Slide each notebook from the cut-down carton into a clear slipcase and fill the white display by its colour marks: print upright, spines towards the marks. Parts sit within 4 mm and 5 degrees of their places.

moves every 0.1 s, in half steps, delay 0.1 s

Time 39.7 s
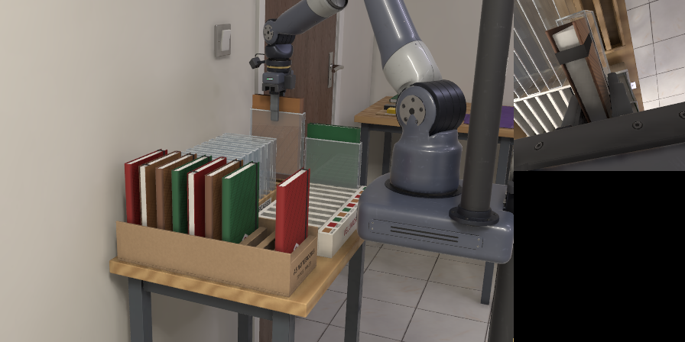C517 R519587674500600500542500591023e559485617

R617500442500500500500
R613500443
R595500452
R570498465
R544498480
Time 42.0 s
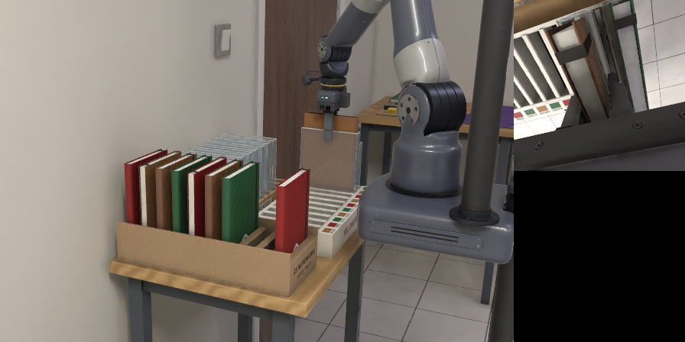C517 R550597658500600500542500591023e575476607

R500530500
R500516500502500499505
R501506497
hold
hold
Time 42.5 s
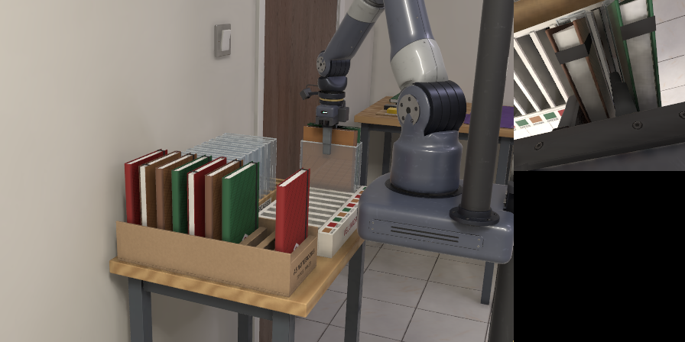C517 R550606658500600501542499591028e572479612

hold
hold
R502476499
R500448500
R500416500
R499398496
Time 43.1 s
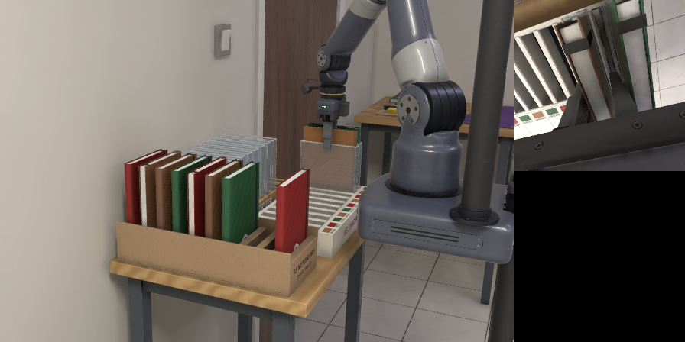C517 R550600658500600501542499591028e574477608

R496404482498506501500
R491432465498514501500
R482464434500526500500
R475488405500536500500
R472502389498544501500
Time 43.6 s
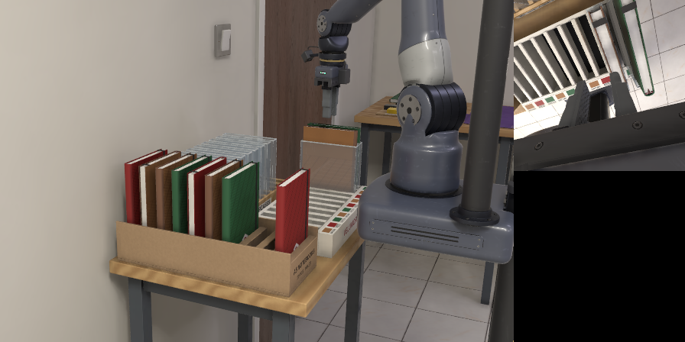C517 R548580650500600501552499586028e582471591

R469506383498548501500
R469506381498548501500
R467504382498548501500
R468506380498548501500
R468506380498548501500
